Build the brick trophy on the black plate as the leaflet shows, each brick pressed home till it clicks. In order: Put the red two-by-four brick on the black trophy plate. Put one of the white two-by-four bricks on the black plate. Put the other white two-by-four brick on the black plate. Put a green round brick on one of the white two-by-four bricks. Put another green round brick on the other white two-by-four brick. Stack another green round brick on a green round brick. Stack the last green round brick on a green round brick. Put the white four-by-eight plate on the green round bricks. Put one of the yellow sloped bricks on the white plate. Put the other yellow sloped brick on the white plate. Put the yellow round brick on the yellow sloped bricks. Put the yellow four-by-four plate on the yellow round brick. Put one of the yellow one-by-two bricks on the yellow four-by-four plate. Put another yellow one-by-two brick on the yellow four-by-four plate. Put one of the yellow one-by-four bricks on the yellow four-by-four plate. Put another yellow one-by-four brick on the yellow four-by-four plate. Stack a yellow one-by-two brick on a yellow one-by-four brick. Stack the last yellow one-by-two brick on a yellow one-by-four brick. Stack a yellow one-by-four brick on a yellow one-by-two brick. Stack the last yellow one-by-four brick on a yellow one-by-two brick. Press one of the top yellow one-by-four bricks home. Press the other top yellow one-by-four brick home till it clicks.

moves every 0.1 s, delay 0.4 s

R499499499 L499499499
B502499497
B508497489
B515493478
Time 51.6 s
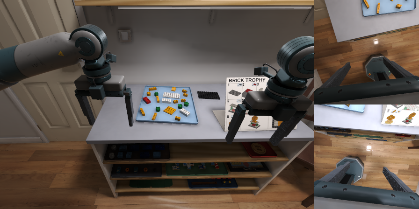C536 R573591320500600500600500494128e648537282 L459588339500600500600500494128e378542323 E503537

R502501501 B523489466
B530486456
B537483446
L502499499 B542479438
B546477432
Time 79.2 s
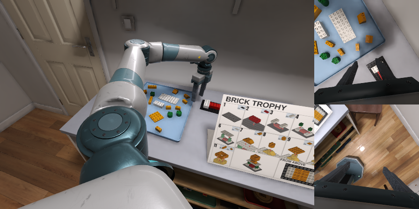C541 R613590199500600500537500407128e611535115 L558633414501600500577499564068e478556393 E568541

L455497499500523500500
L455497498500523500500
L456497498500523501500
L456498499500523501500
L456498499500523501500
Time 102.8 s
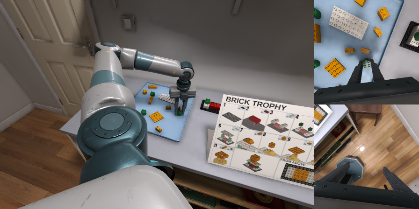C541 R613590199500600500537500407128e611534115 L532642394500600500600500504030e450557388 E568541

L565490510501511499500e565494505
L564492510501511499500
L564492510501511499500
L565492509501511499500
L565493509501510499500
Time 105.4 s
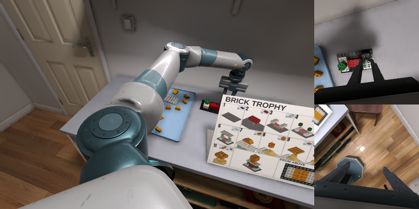C541 R613590199500600500537500407128e610535115 L599639404500600500591500458030e516557386 E568541

L499509499
hold
hold
L498505499
L498501499
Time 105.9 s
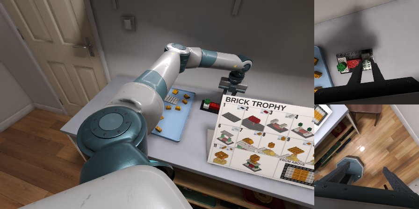C541 R613590199500600500537500407128e611535115 L599640405500600501591500459030e517558386 E568541

L498500499
L498500499499501500510
L499500499499501500509
hold
L499498499500500500500
L499497499
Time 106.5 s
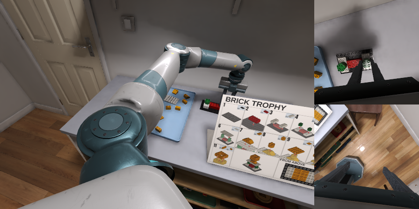C541 R613590199500600500537500407128e610535115 L599640404500600500591500458040e516558386 E568541

L499489499
L497479499
L487472499500499500500
L474471498500498500500
L455478497
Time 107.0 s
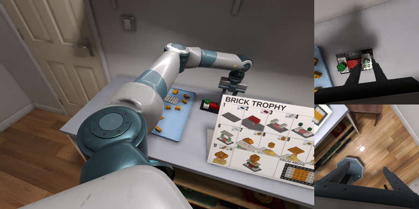C541 R613590199500600500537500407128e610535115 L599640404500600500591500458039e516558386 E568541

L442485495500498500500
L432493495
L429498494499498500503
L428500494499498500500e433500504
L428501493499498501500
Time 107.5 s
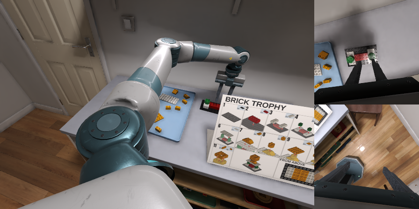C541 R613590199500600500537500407128e610535115 L586630403500600500592500460039e502553390 E568541

L428500493500498501500
L428501493500498501500
L428500494499497500500
L428501494
L428501494499498501500
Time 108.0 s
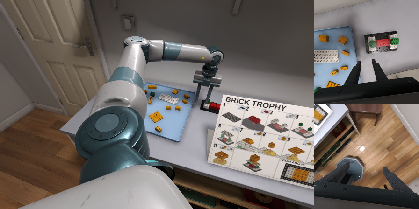C541 R613590199500600500537500407128e611535115 L556630401500600500593500462042e472554392 E568541

L428501494500498501500e435507476
L428500494500498501500e436509473
L428500493500498500500e437510469
L428501493499498500500e438509465
L429502493499498501500e442507463
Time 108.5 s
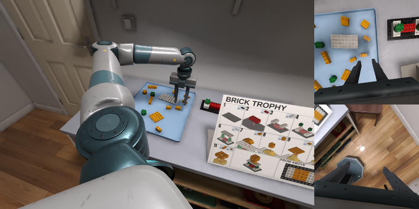C541 R613590199500600500537500407128e611535115 L529630400500600500594500465042e448556388 E568541

L430504494500498501500e445507460
L434507494500498501500e451507460
L445512495500497500500
L459517496
L476517497
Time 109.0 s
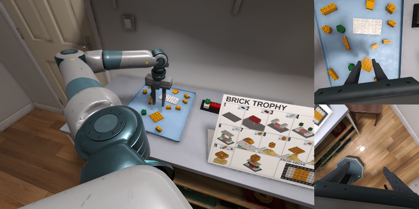C541 R614590199500600500537500407128e611535115 L496631398500600500595500468042e415560371 E568541

L488514498500499501500
L496508499
hold
hold
hold
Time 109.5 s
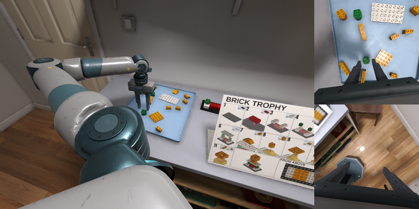C541 R614590199500600500537500407128e611535115 L479638397501600500596499471042e403561360 E568541

L500503499500501500500
L500507500
L500512500500502500500
L499514499
L499513499e501504501
L499509499
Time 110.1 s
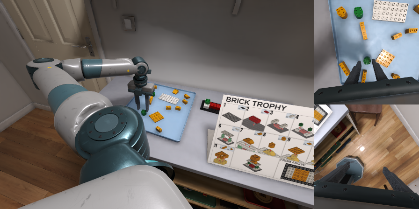C541 R614590199500600500537500407128e611535115 L479640397500600500596500471042e403561361 E568541

L500505499
hold
hold
L499499499500500500460
L499499499500500500460
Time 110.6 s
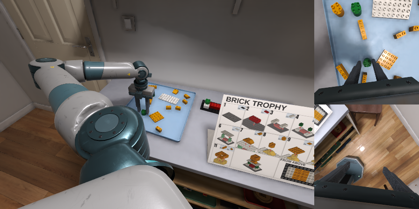C541 R614590199500600500537500407128e611535115 L479645397500600500595500469042e404562361 E568541

L499499499500500500470
hold
hold
hold
L502490500
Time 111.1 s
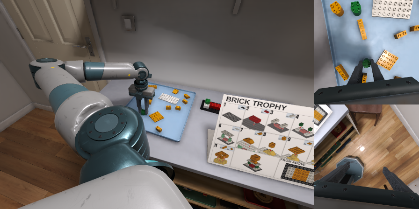C541 R614590199500600500537500407128e611535115 L479645397500600500595500469030e404562361 E568541

L506480501
L521473503500501500500
L537473506500502500500e526496525
L554478509e542496537
L564483511500502500500e551496541
L568488511500502500500e557495541
L569489512501502499500e560494538
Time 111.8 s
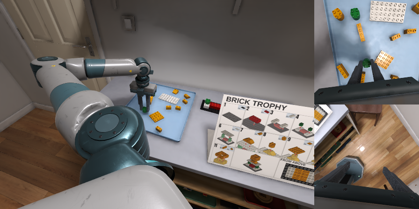C541 R614589199500600500537500407128e611535115 L485638398500600500595500468030e408560365 E568541

L569490511501502499500
L568490511501502499500
L569490511501502500500
L569491512500502500500
L570491512500502499500
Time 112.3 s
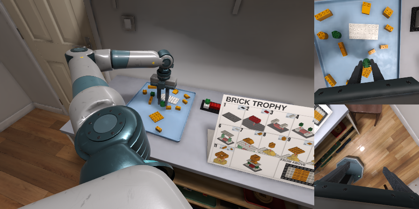C541 R614590199500600500537500407128e611535115 L510633402500600499594500466030e426559378 E568541

L569490512501502499500
L569490511501503499500e570491511
L568491511e572491508
L568493511501502499500e573492504
L565497511501502499500e570496500
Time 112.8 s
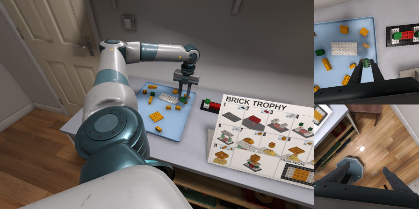C541 R613590199500600500537500407128e611535115 L543629408500600499593500463030e460554391 E568541

L554505509e558498497
L539512507501502500500e546503496
L522514504
L509513501
L502507500
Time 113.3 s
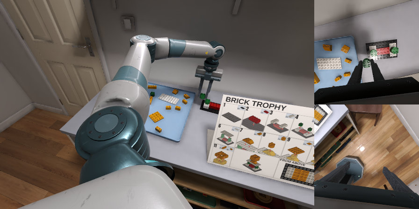C541 R613590199500600500537500407128e610535115 L571628413500600499592500460030e489552392 E568541

hold
hold
hold
L500501499500501500500
L500502499
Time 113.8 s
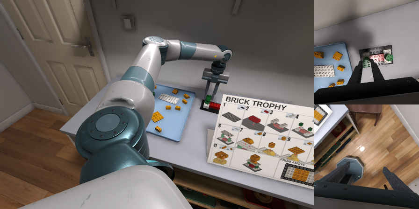C541 R613590199500600500537500407128e610534115 L577633414500600500591500459030e496553391 E568541

L500503499
L499503499
L499504499
L499505499
L499508499
L499510499
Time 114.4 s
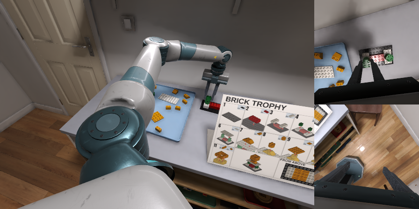C541 R613590199500600500537500407128e610535115 L577634414500600500591500458030e496554391 E568541

L499511499
L499510499
hold
hold
L499505499
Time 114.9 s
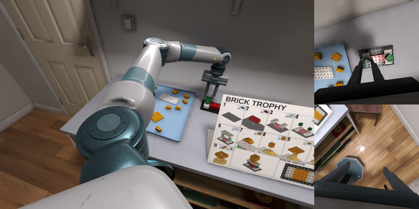C541 R613590199500600500537500407128e611535115 L578635414500600500591500458030e496554392 E568541

L498501499
L498500499
L499500499500500500510
L499500499500500500509
hold
hold
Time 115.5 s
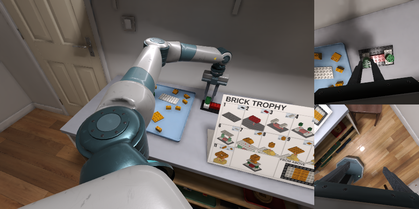C541 R613590199500600500537500407128e611535115 L577635414500600500591500458030e496554392 E568541

L499497499
L499489499
L497480500
L490473502
L479472505500499499500
L462480510500498500500
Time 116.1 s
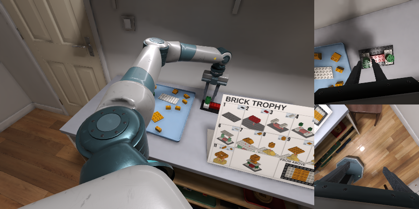C541 R613590199500600500537500407128e610534115 L577635414500600500591500458039e496554391 E568541

L448488515500498500500
L438497518500498500500
L435501519500498500507
L434503519500497500500
L435504519
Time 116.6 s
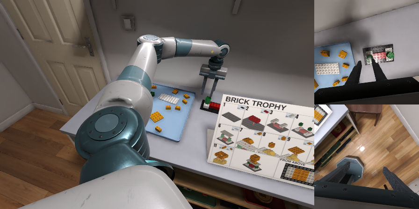C541 R613590199500600500537500407128e610534115 L571626416500600500591500459039e489552392 E568541

L434505519500497501500
L434505519
L434505519500498500500
L434504519500498500500
L434504519500497500500
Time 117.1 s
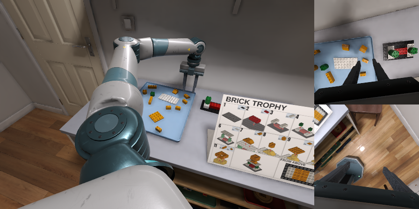C541 R613590199500600500537500407128e611535115 L542627425501600500593500462046e461554391 E568541

L435505519
Re501501501 L437508518500497501500e466507486
L441511517
L452516513500498500500
L465519509500498500500
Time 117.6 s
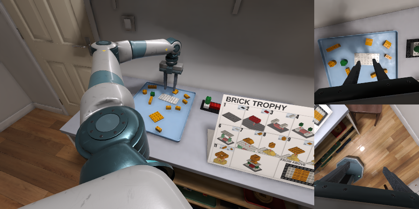C541 R613590199500600500537500407128e611535115 L517629433500600500594500465046e445556387 E568541

L480517505
L490513502
L496507500501499500500
hold
hold
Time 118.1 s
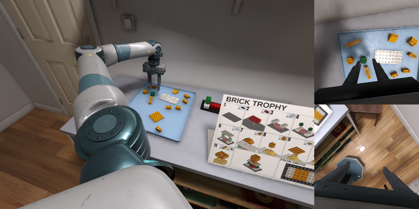C541 R614590199500600500537500407128e611535115 L493636441500600499595499469046e433558382 E568541

hold
hold
L500503499
L500507498
L500512498
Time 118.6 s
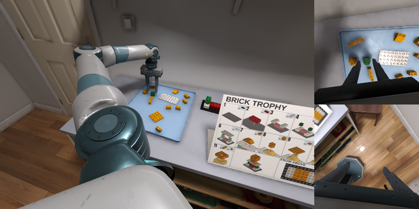C541 R613590199500600500537500407128e611535115 L492639441500600500595500470046e432558381 E568541

L500514499
L500513499
L499509499
L499504499500500500500
hold
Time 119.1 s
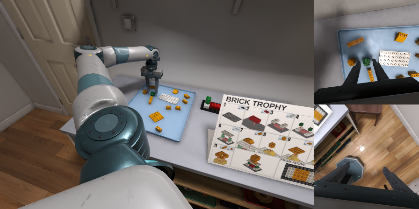C541 R613590199500600500537500407128e611535115 L492642441500600500595500470046e432558382 E568541

L500499499
L500499499500500500460
L500499499500500500460
L500499499500500500469
hold
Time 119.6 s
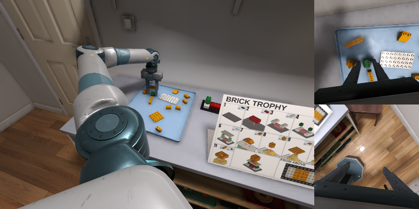C541 R613590199500600500537500407128e611535115 L492645441500600500595500470046e433558382 E568541

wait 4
L501490498
L505481497
L517474493500501500500
L532472488
L547476483500502500500
L557482480500502500500
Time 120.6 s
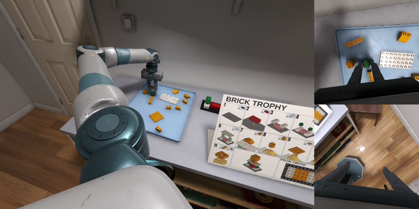C541 R613590199500600500537500407128e611535115 L492645441500600500595500470030e434558382 E568541

L561487478500502500500
L563489477500502500500
L563489477
L563490477500502500500
L563490477
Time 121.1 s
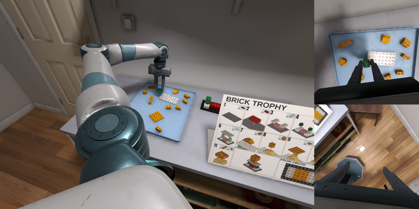C541 R614590199500600500537500407128e611535115 L509635436500600500595500468030e442556386 E568541

Re501501501 L563490477500502499500e550492510
L563490478e552490508
L562489478500502499500
L562489478
L563490478500502500500
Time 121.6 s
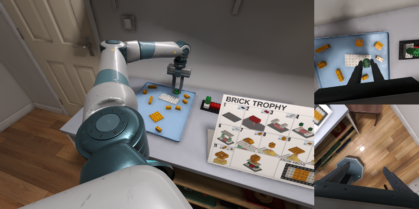C541 R613590199500600500537500407128e611535115 L533631427500600500594500465030e457555390 E568541

L563490478
L563490478500502499500
L563490477500502499500
L562492477
L560498478501502500500
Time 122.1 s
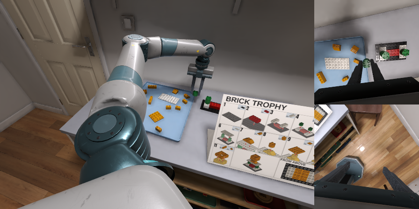C541 R613589199500600500537500407128e611535115 L563627417500600500593500463030e484551392 E568541

L556505480
L543514485501502499500
L528521489e532508491
L513520495500501499500
L505515498
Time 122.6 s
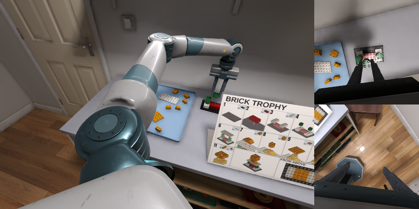C541 R613589199500600500537500407128e611535115 L589625407500600500592500461030e509550388 E568541

L500508499
hold
hold
hold
L499500500500501500500
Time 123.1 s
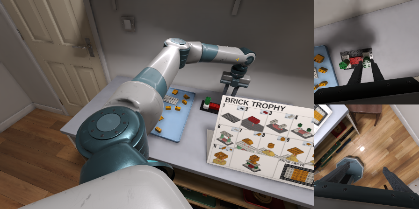C541 R613591199500600500537500407128e610535115 L599634404500600500591500459030e516554386 E568541

L499501500
L499503500
L499503499
L499504499
L499505499
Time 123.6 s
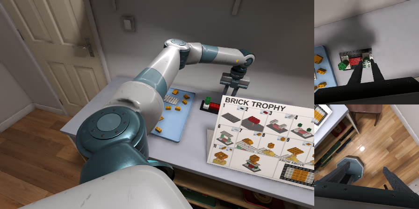C541 R613591199500600500537500407128e611535115 L599634404500600500591500458030e516554386 E568541

L499507499
L499510499
L499511499
L499509499
L499510499
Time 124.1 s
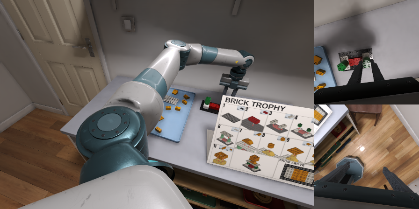C541 R613591199500600500537500407128e611535115 L599636404500600500591500458030e516555386 E568541

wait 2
L499505499
L499501499
L499500499
L499500499500500500510
L499500499500500500509
